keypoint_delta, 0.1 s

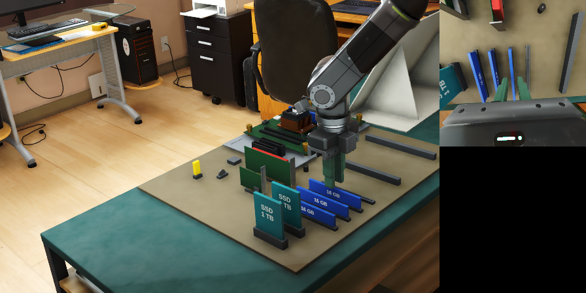R 182 608 1066, 0 100 0, 73 0 68, 20. Base. Camera 670, -4 43 90, 100 10 0

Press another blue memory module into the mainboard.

R500512500500500501500500500 B500500500
